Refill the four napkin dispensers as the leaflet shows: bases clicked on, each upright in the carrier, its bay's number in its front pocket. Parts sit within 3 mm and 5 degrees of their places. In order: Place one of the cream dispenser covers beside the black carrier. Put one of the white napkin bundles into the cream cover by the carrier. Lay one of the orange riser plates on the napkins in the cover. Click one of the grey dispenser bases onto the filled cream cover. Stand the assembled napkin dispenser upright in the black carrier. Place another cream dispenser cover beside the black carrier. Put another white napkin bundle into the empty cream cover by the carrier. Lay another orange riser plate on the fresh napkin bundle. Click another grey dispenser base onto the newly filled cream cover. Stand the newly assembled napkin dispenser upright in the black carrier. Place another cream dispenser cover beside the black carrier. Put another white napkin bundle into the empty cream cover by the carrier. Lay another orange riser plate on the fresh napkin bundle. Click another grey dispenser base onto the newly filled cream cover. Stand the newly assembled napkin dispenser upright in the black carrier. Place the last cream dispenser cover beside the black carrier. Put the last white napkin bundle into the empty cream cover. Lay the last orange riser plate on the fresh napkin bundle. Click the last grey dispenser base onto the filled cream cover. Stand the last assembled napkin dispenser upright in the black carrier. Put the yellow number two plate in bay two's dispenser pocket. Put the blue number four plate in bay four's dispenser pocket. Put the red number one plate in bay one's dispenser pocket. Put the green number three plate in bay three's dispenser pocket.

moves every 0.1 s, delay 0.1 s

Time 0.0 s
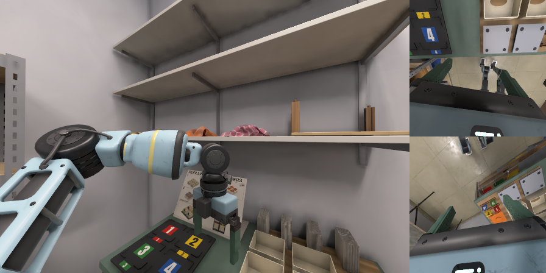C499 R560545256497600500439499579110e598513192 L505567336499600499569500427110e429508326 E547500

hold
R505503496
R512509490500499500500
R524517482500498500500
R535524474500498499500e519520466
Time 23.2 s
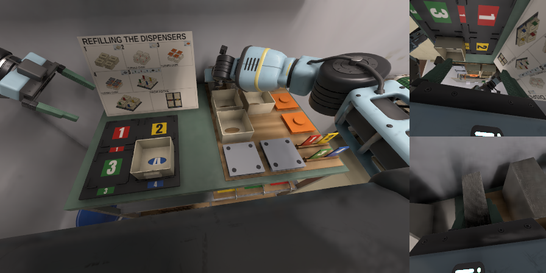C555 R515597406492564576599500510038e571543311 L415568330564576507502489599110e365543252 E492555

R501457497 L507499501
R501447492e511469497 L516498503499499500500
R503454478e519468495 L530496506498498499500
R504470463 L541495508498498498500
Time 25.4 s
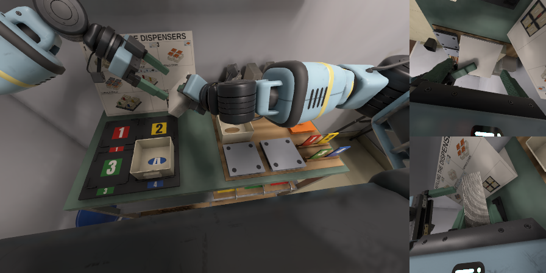C555 R487568341447545572570571507038e593541306 L474560339570571507490500599110e387540278 E492555

L515517502499500500500
L518520502
L516516503
L512512501
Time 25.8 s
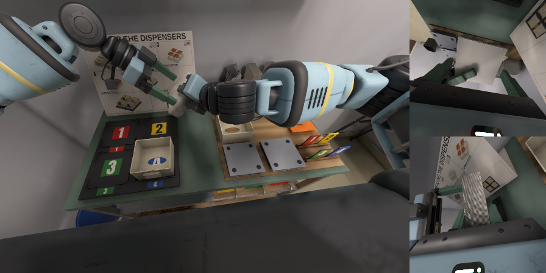C555 R487568341447545572570571507038e593541306 L480567340570572506490501599110e390542280 E492555

L507507500
L503503500
hold
hold
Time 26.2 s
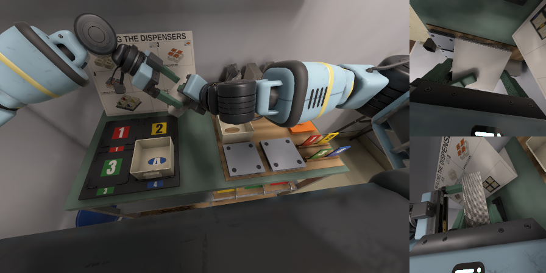C555 R487568341447545572570571507038e593541306 L483570340570572506490501599110e392544282 E492555

L500500500500500500468
hold
hold
hold
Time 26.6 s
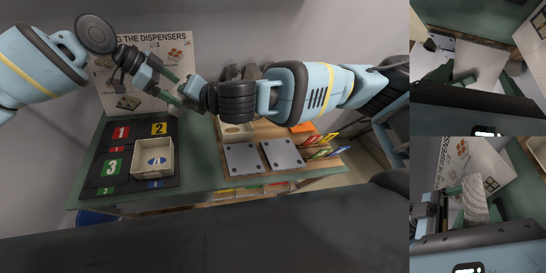C555 R487568341447545572570571507039e593541306 L483570340570572506490501599097e392544282 E492555

hold
hold
hold
hold
R500500498500499500521
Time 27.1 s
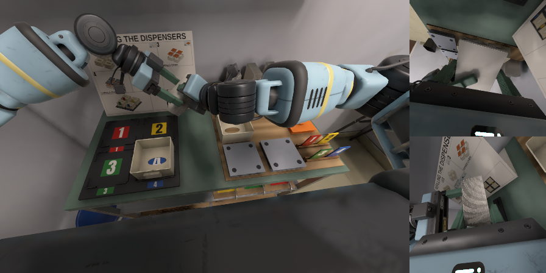C555 R487568342448544573570571507041e593541306 L483570340570572506490501600088e392544282 E492555

hold
hold
hold
R501500499
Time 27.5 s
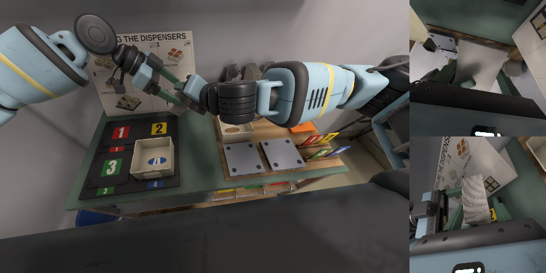C555 R487568341447544572570571508062e593541306 L483570340570572506490501599088e392544282 E492555

R506496493
R512490484
R521483474499501500500
R528481469499502499496e522484490 L500500499
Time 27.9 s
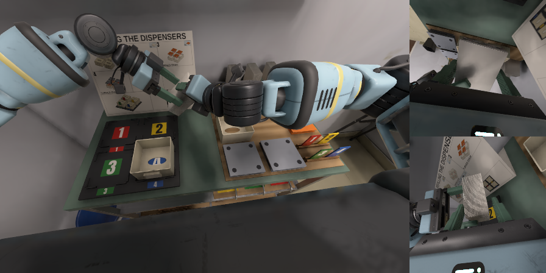C555 R489566338447544572570571508062e595540305 L483570340570572506490501599088e392544282 E492555

R533489480496505499500e524485488 L498501495502505502500
R537499496492508498500e526490486 L494504489504511505500
R548513507487514497500e531496483 L490509481507519509500
R559519511484518496500e533500479 L486509474510527513500
